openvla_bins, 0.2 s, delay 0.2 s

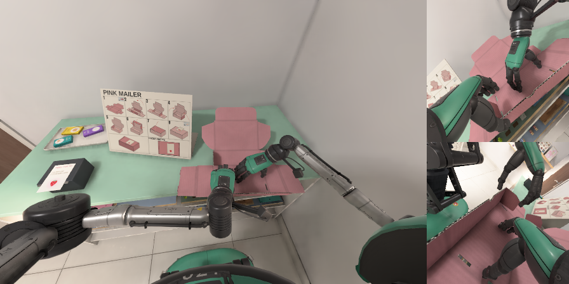R 162 156 620, -4 65 76, -98 13 -16, 96, tips 16 -10 123, 21 106 124, 5 107 125, -13 107 122, -28 104 102. L 48 159 524, 2 46 89, -14 88 -46, 70, tips 15 -4 124, 21 -89 125, 4 -89 125, -12 -90 122, -27 -92 108. Base. Head -8 42. Camera 573, 1 -68 -73

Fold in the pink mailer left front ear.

128 128 128 128 128 128 229 128 128 128 128 128 128 128 128 128 128 128 128 128 128 128 108 123 123 132 152 152 186 128 128 128 128 128 128 128 128 128 128 128 128 128 128 128 128 128 128 128 128
